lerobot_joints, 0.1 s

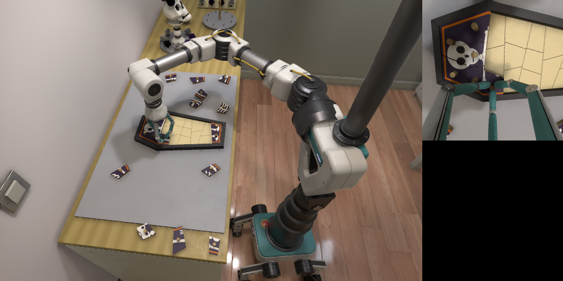R joints 95 56 -87 91 -90 93 72, 561 -279 47, 0 0 -100, -80 61 0, 11, tips 0 -13 198, 10 5 199, -10 6 199. Torso joints 290. Base. Camera 404 399 920, -4 -59 -80, -100 8 -1
{"j1.pos": 95.4, "j2.pos": 56.4, "j3.pos": -87.2, "j4.pos": 91.1, "j5.pos": -89.9, "j6.pos": 93.3, "j7.pos": 72.0, "grip.pos": 6, "thumb_x.pos": 0.0, "thumb_y.pos": -12.5, "thumb_z.pos": 198.4, "index_x.pos": 9.6, "index_y.pos": 5.4, "index_z.pos": 199.3, "middle_x.pos": -9.9, "middle_y.pos": 6.1, "middle_z.pos": 199.0, "t1.pos": 289.9, "forward.pos": 0.0, "left.pos": 0.0, "turn_left.pos": 0.0}

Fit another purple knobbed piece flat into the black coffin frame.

{"j1.pos": 96.3, "j2.pos": 55.4, "j3.pos": -86.7, "j4.pos": 90.0, "j5.pos": -89.3, "j6.pos": 94.6, "j7.pos": 73.5, "grip.pos": 11, "thumb_x.pos": 0.0, "thumb_y.pos": -19.5, "thumb_z.pos": 198.4, "index_x.pos": 16.6, "index_y.pos": 9.4, "index_z.pos": 199.3, "middle_x.pos": -15.9, "middle_y.pos": 9.1, "middle_z.pos": 199.0, "t1.pos": 289.9, "forward.pos": 0.0, "left.pos": 0.1, "turn_left.pos": 0.0}
